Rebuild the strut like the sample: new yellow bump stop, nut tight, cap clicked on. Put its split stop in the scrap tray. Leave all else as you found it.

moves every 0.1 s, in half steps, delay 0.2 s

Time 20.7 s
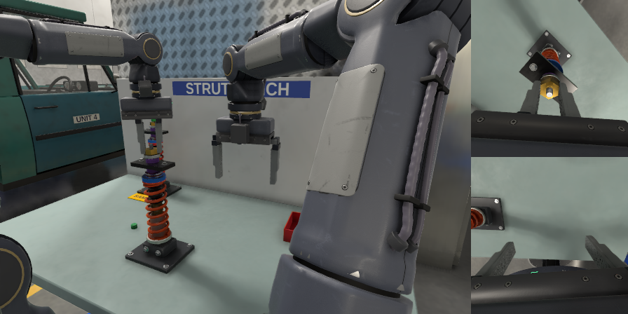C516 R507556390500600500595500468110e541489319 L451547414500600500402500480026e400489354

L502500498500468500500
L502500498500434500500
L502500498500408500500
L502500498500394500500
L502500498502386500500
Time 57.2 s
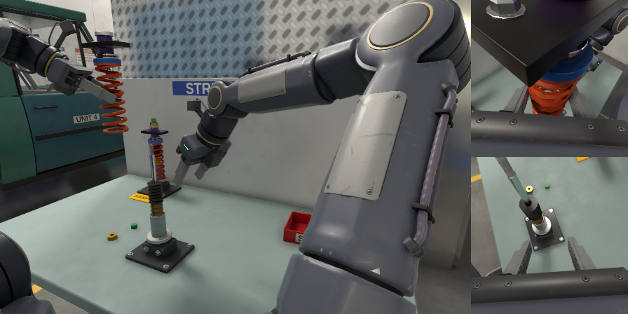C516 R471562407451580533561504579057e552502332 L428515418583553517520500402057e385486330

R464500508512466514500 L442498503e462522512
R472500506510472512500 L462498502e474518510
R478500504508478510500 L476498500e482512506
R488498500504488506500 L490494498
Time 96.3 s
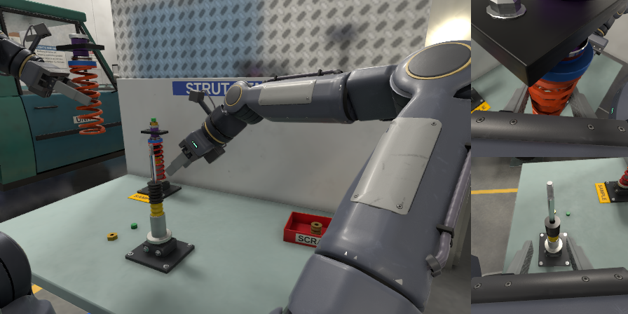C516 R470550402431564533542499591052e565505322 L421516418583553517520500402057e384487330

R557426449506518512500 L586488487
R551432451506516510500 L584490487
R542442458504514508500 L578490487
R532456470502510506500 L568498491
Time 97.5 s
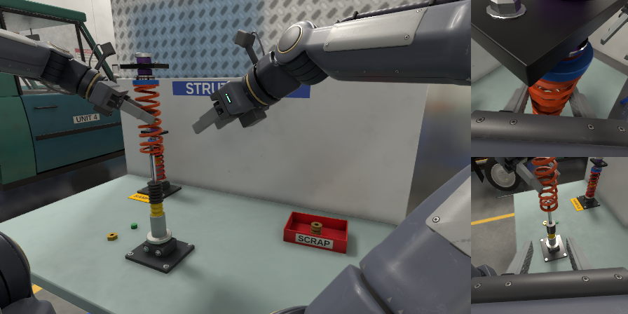C516 R488526386432553551560500580052e569497289 L454530414583553517520500402057e388485329

L498542496e470520518
L498534498e476516516
L498526498
L500522496
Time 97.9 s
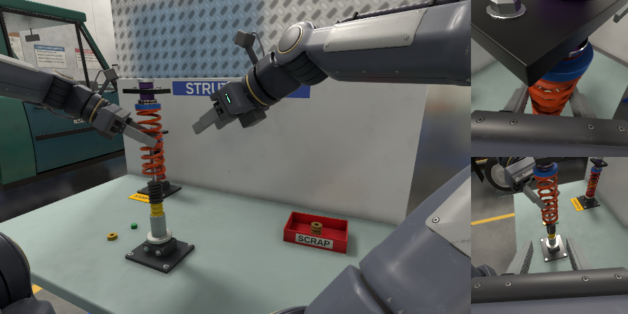C516 R488527386432553551560500580052e569497289 L454542414583553517520500402057e380489333

L500516496
L498512498
L498508498
L498502498
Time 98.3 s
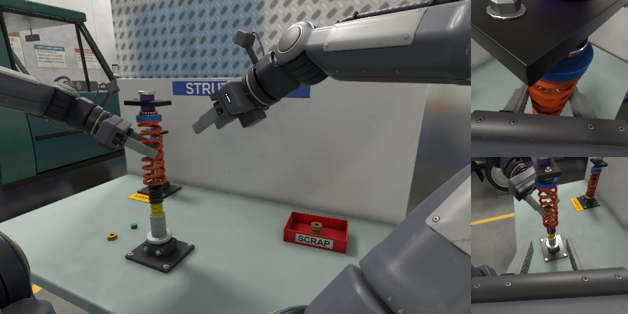C516 R488527386432553551560500580052e569497289 L454547414583553517520500402057e378491335

hold
hold
hold
hold
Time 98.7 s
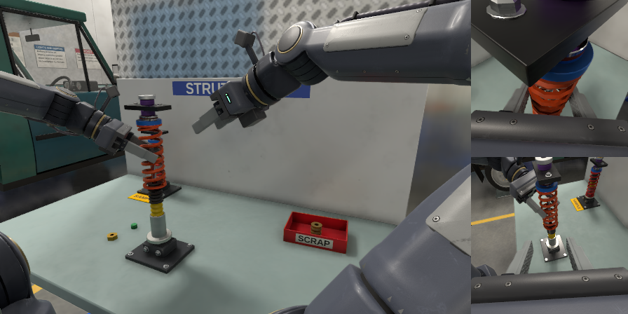C516 R488527386432553551560500580052e569497289 L454549414583553517520500402057e377492336

hold
L498494498
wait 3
L498500498
L498508498
L498520498
L500526498
L500528496
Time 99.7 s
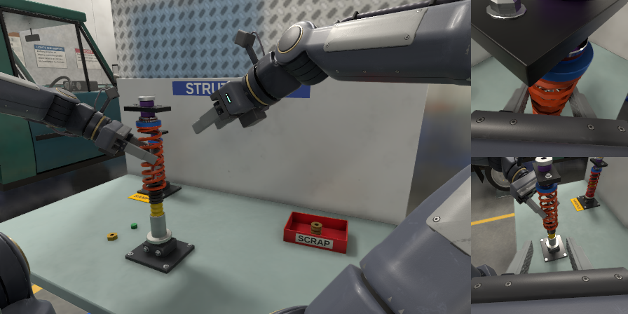C516 R488527386432553551560500580052e569497289 L454551415583553517520500402057e376493337

L500522498
L498518498
L498514496
L500512496
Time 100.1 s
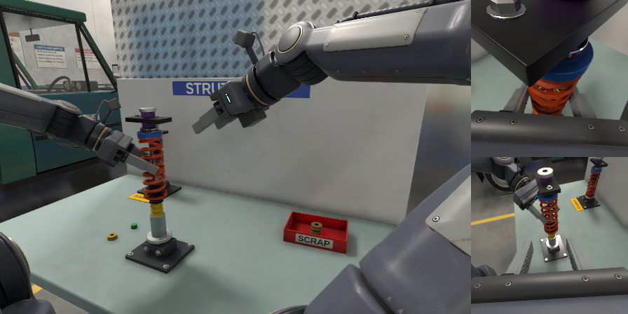C516 R488527386432553551560500580052e569497289 L454557415583553517520500402057e373496340

L500508498
hold
L498496498
hold
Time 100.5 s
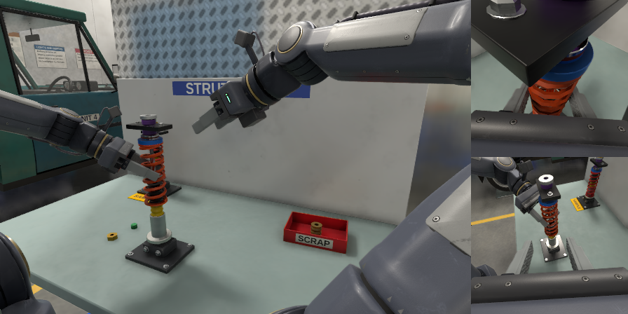C516 R488527386432553551560500580052e569497289 L454561415583553517520500402057e371497341

hold
L500500496
L500506496
L500514496
L500522498
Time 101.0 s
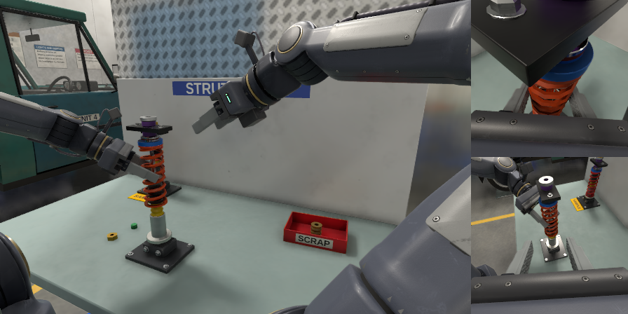C516 R488527386432553551560500580052e569497289 L454562414583553517520500402057e371498342

L500528496
L500526498
L498524498
L498526498
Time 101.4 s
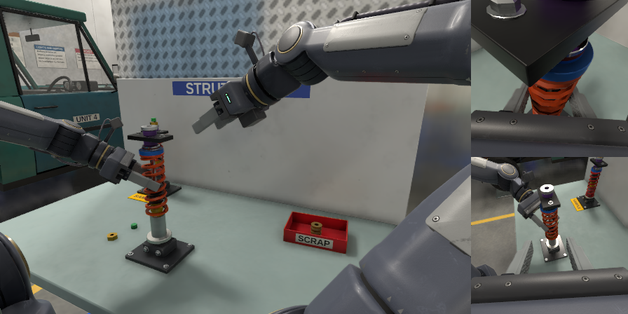C516 R488527386432553551560500580052e569497289 L454568414583553517520500402057e368502345

L500526496
L500526496
L500526498
L498526498
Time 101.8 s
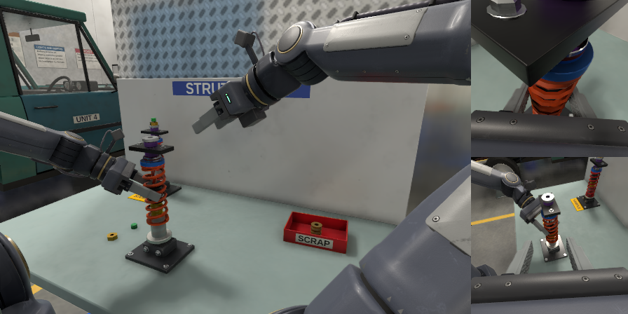C516 R488527386432553551560500580052e569497289 L454575414583553517520500402057e365506349

L498526496
L500522496
L500516498
L498510498
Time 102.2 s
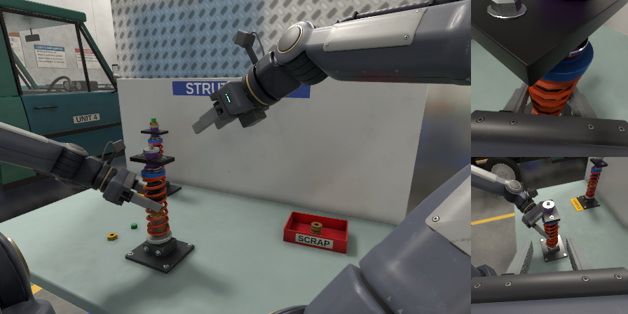C516 R488526386432553551560500580052e569497289 L454582414583553517520500402057e363510352

L498502498
hold
hold
L502500498500500500529
hold
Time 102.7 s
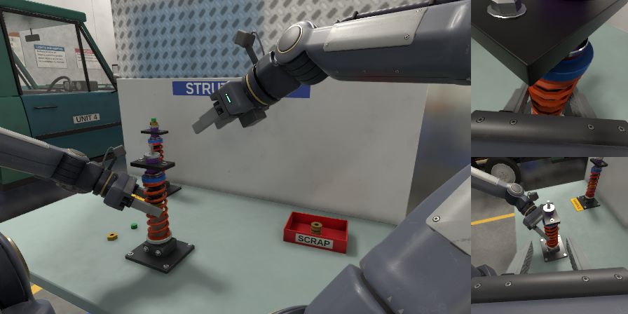C516 R488527386432553551560500580052e569497289 L454584414583553517520500402057e362512353

hold
hold
hold
L500500498
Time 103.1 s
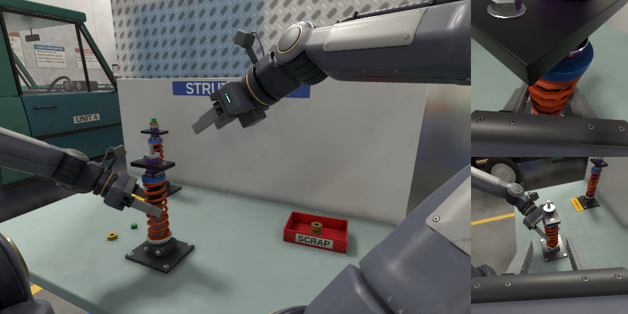C516 R488527386432553551560500580052e569497289 L454584414583553517520500402073e362512353

hold
hold
L492496496
L482494494
L466494492500496502500
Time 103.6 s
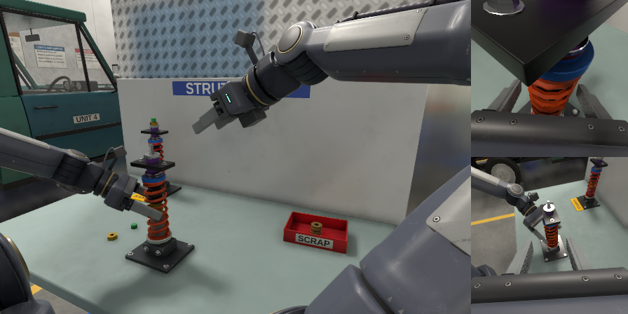C516 R488527386432553551560500580052e569497289 L454584414583553517520500402086e362512353

L448496489498490506500
L440500489496482510500
L444508491494474512500
L448512493492468514500
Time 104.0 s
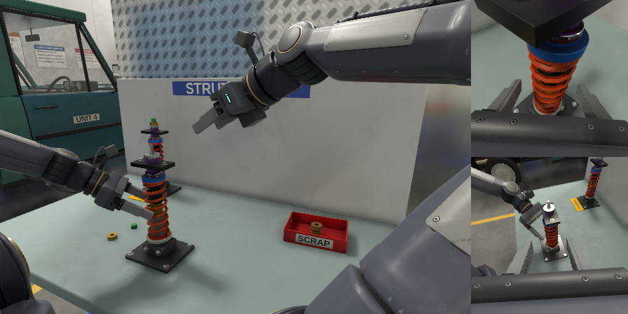C516 R488527386432553551560500580052e569497289 L445583413581556521525500403086e362507345

L450514495492466516500
L450512497492468516460
L450512501490466516460
L450514507488466514460
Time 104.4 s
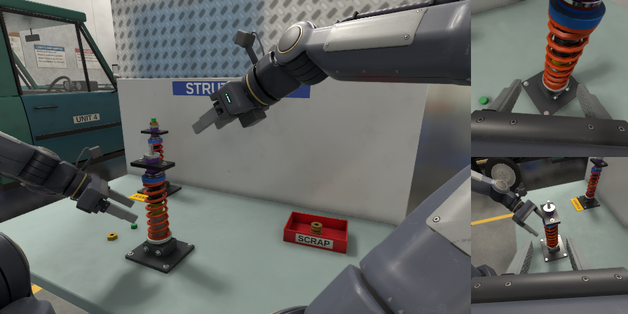C516 R488527386432553551560500580052e569497289 L434586412568565535547498412086e369498336

L452514509488466514500
L452512513486468512470
L454512518484468510500
L454514522484468510500
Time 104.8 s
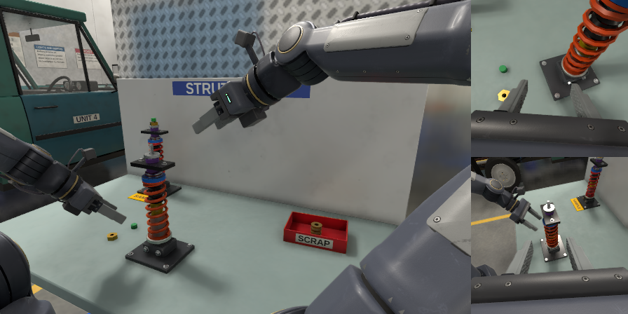C516 R488527386432553551560500580052e569497289 L423589414551575543567497426052e377491335

L454512522484468510500
L454512522484466508500
L454512522484466508500
L454514522484466508500
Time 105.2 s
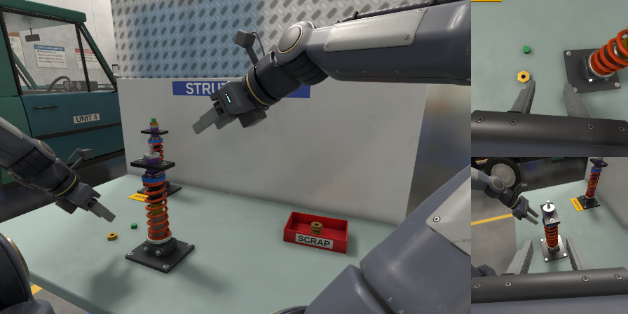C516 R488527386432553551560500580052e569497289 L414592419535583544583494444044e382490338

L454514522482466508500
L456512522482466508500
L460510520484468508500
L468512518484466508500
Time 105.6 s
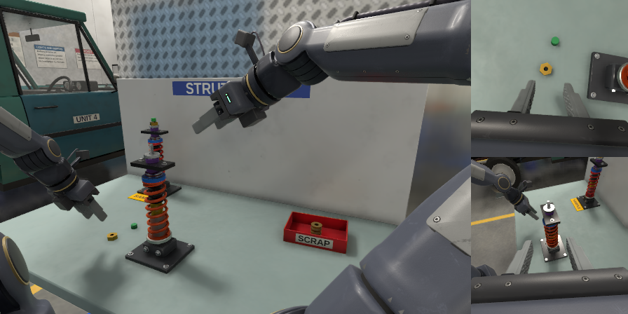C516 R488526386432553551560500580052e569497289 L404596424520590540594493467044e385490344

L476512516482466506500
L486512516482466504500
L492512514482466504500
L500512512482466502500
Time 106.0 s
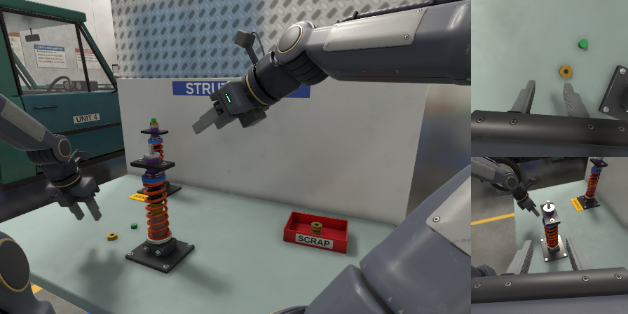C516 R488526386432553551560500580052e569497289 L398598428507595531600495491044e388492352

L508510510482468500500
L518510508484466500500
L526512506484466500500
L534512504482468498500
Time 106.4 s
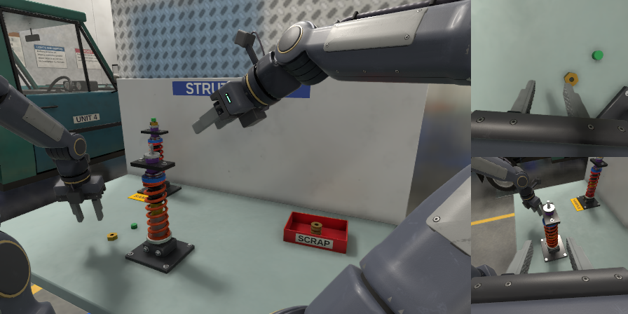C516 R488526386432553551560500580052e569497289 L398601431500598518599497517044e392495360

L540510504482468496500
L540508504484470496500
L536508502488474496500
L522504500492484496500
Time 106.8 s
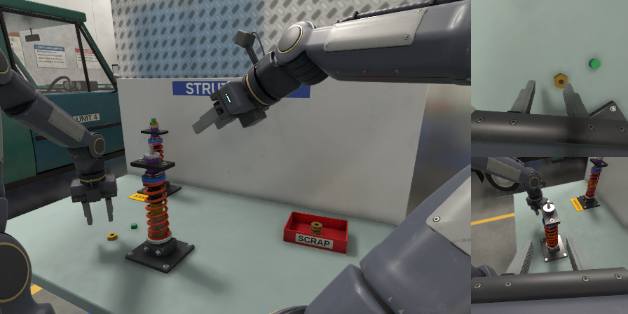C516 R488526386432553551560500580052e569497289 L406604433498600505592499540044e396499368

L510500498
hold
hold
hold
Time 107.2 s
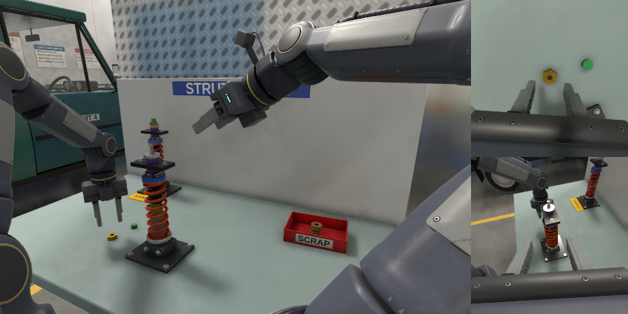C516 R488526386432553551560500580052e569497289 L410605433500600500587500549044e398500370

L500508500
L500518500
L500530498
L500536498
L500536498
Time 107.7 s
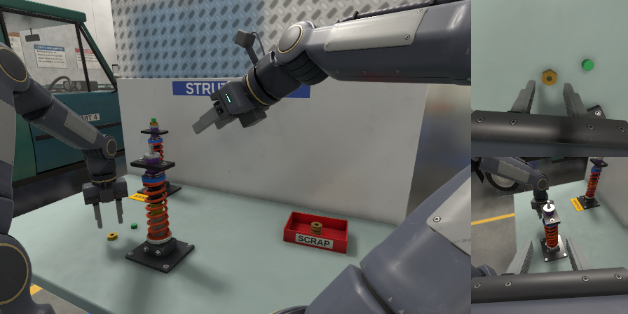C516 R488526386432553551560500580052e569497289 L410608433500600500587500549044e398502372

L500530500
L500524498
L500518498
L500508498
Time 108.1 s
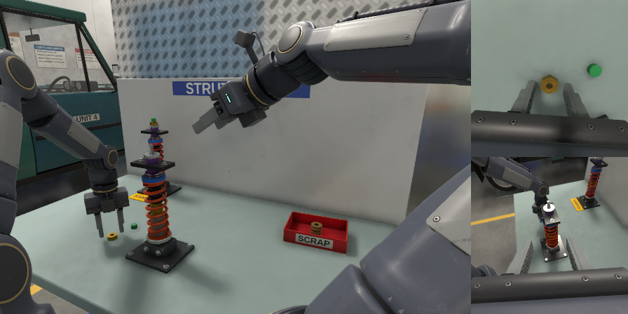C516 R488526386432553551560500580052e569497289 L410615433500600500587500549044e398505376

L500502500
hold
L500498498500500500460
L500498498500500500460
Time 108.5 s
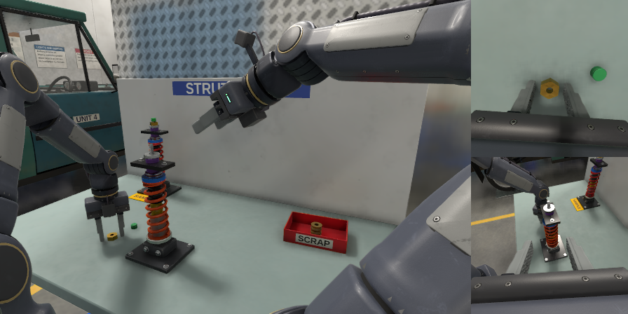C516 R488526386432553551560500580052e569497289 L410617433500600500587500549044e398505376

L500498498500500500460
hold
L500498498500500500465
hold
hold
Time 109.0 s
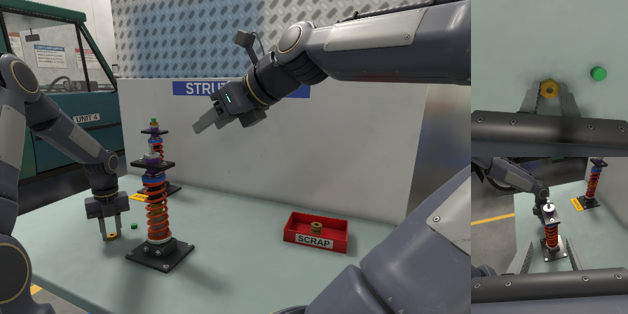C516 R488526386432553551560500580052e569497289 L410617433500600500587500549026e398505376

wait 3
L500486500
L500468500502498500500
L502442498502494500500e494478474
L500420496500490500500
L498404498498480500500
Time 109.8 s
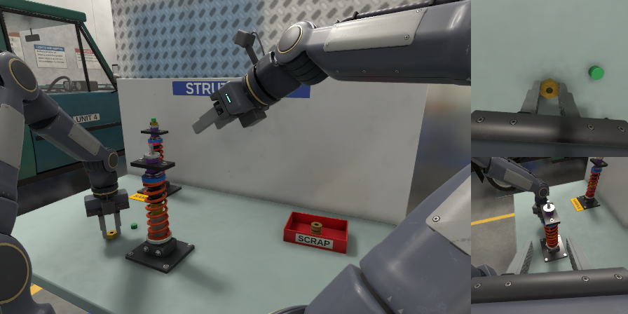C516 R488527386432553551560500580052e569497289 L410613433500600500587500550026e398502373

L500392498500470500500
L502390498500466500500
L500388498500464500500
L500390498500462500500
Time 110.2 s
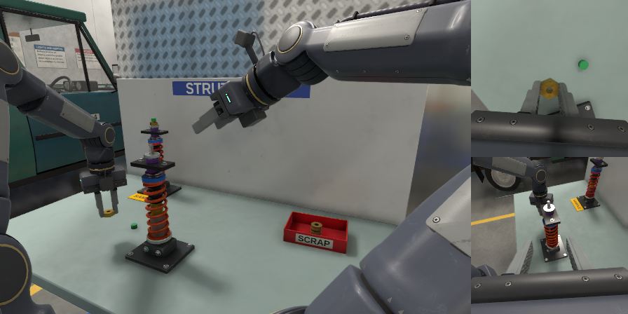C516 R488526386432553551560500580052e569497289 L409592433500600501577499564026e398495364

L500392498500462500500
L504394498500464500500
L508398494498464500500
L516406490498464500500
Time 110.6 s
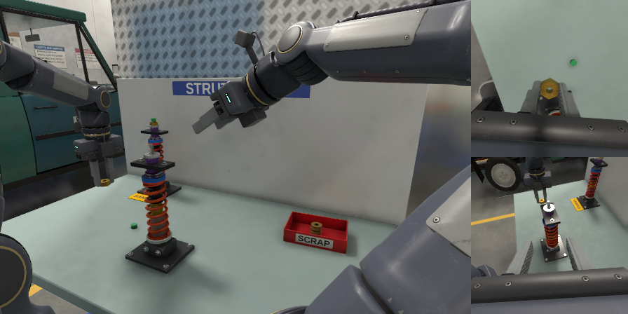C516 R488526386432553551560500580052e569497289 L410569433500600501557499582026e400490357

L526414486500462500500
L536426482500462500500
L546434476500462500500
L556446473500464500500
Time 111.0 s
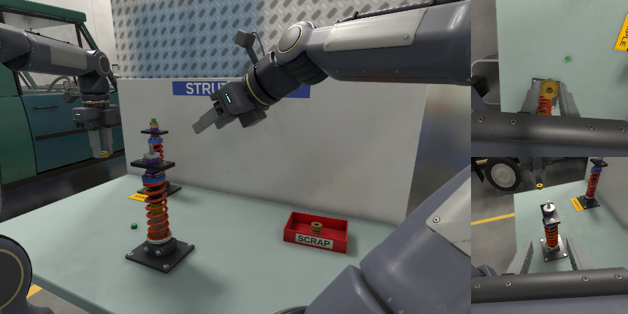C516 R488526386432553551560500580052e569497289 L414549431500600500532500595026e402488353

L566454467500464500500
L576464463500462500500
L582474459500462500500
L590484457500464500500
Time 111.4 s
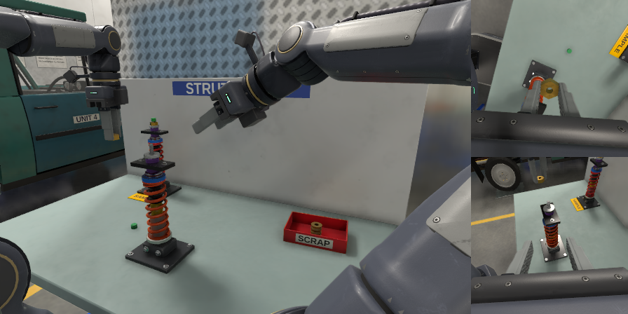C516 R488526386432553551560500580052e569497289 L426538425500600500506500600026e405486350

L588490457500466500500
L576498463500470498500
L554504473500478498500
L528514484500488500500
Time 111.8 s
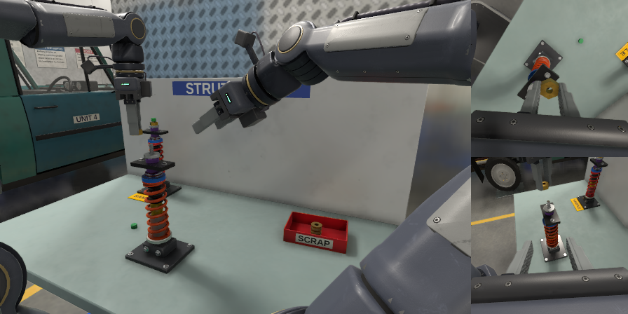C516 R488526386432553551560500580052e569497289 L445535416499600500479500598026e408484347

L514518492500496500500
L502512498
L498504498
hold
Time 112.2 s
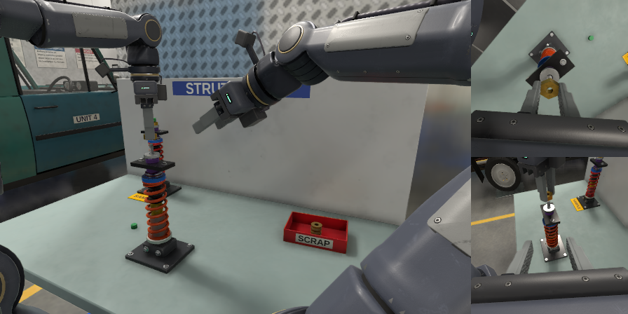C516 R488526386432553551560500580052e569497289 L451539414500600500472500596026e409484347

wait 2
L500498498
L500500498
L500504498
L498508498
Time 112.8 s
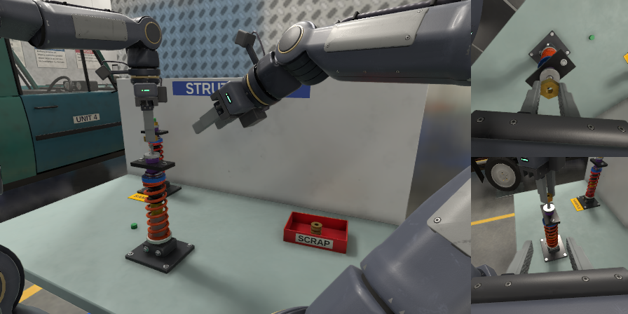C516 R488526386432553551560500580052e569497289 L451539414500600500472500596026e409484347

L498512500
L498512500
L500512498
L500508498
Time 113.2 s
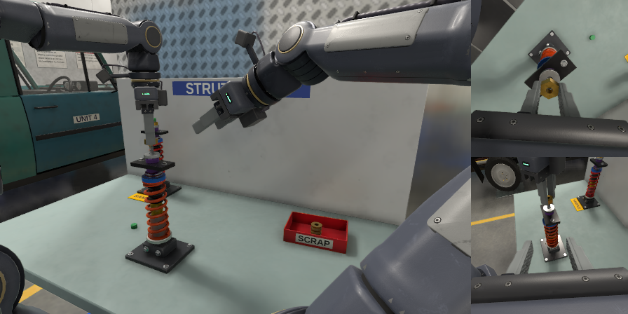C516 R488526386432553551560500580052e569497289 L451541414500600500472500596026e409484347

hold
L498500498
hold
hold
L500498498
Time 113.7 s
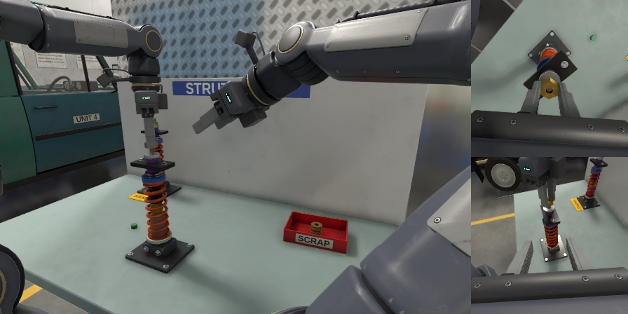C516 R488526386432553551560500580052e569497289 L451543414500600500472500596026e409484347

hold
L500504498
L500510498
L498514498
L498512498500504500500
L500506498500528500500
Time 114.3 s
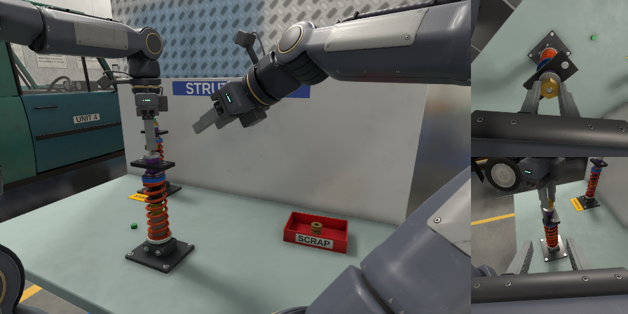C516 R488526386432553551560500580052e569497289 L451545414500600500472500596026e409484347

L500502498500556500500
L500504498500584500500
L500504498500604500500
L500504498500614500500
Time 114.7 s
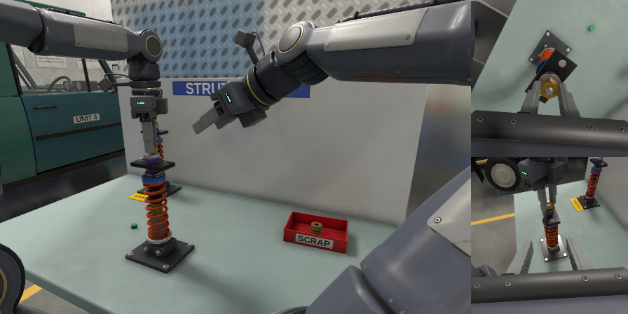C516 R488526386432553551560500580052e569497289 L451545414500600500508500600026e408484348

L500504498500616500500e486506510
L500504498500614500500
L500504498500614500500
L500504498500614500500
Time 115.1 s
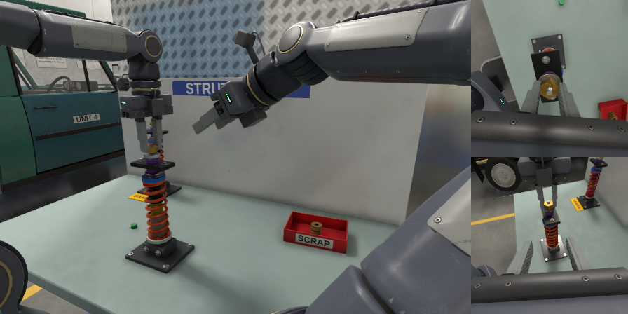C516 R488526386432553551560500580052e569497289 L451545414500600500579500561026e406485349

L500504498500618500500
L500504498500614500500
L500504498500614500500
L500504498500614500500
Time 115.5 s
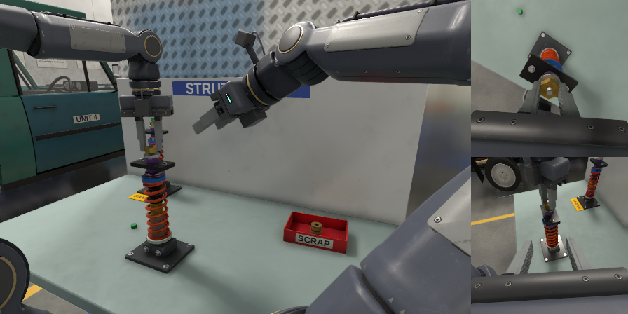C516 R488526386432553551560500580052e569497289 L451545414500600500600500492026e405486350

L500504498500616500500
L500504498500616500500
L500504498500616500500
L500504498500614500500
